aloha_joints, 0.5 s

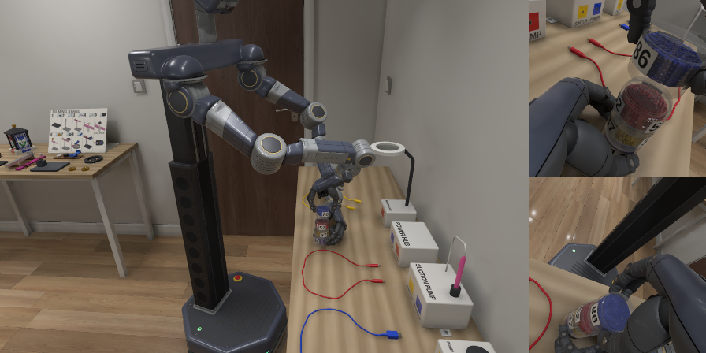R joints -2 62 -68 37 76 -111 -146, 465 -54 141, 0 0 -100, -100 -7 0, 43, tips 15 16 124, 24 74 125, 7 74 125, -10 43 56, -22 42 51. L joints 15 53 -130 41 30 35 103, 466 -53 20, -37 -72 -58, -89 46 0, 43, tips 16 -16 125, 24 -73 125, 7 -74 125, -10 -43 56, -22 -42 51. Torso joints 716. Base. Camera 731 -1014 729, -41 81 -42, 90 43 -5
[0.263, 0.928, -2.265, 0.718, 0.516, 0.613, 1.803, 0.45, 0.016, -0.016, 0.125, 0.024, -0.073, 0.125, 0.007, -0.074, 0.125, -0.010, -0.043, 0.056, -0.022, -0.042, 0.051, -0.032, 1.087, -1.183, 0.640, 1.329, -1.943, -2.551, 0.45, 0.015, 0.016, 0.124, 0.024, 0.074, 0.125, 0.007, 0.074, 0.125, -0.010, 0.043, 0.056, -0.022, 0.042, 0.051, 0.716, 0.000, 0.000, 0.000]

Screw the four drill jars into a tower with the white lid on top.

[0.258, 0.923, -2.264, 0.708, 0.510, 0.616, 1.805, 0.29, 0.016, -0.048, 0.116, 0.021, -0.056, 0.120, 0.006, -0.059, 0.120, -0.010, -0.043, 0.056, -0.021, -0.041, 0.051, -0.042, 1.086, -1.191, 0.625, 1.322, -1.940, -2.578, 0.29, 0.016, 0.037, 0.120, 0.023, 0.063, 0.123, 0.006, 0.064, 0.122, -0.010, 0.043, 0.056, -0.021, 0.041, 0.052, 0.717, 0.000, 0.000, 0.000]
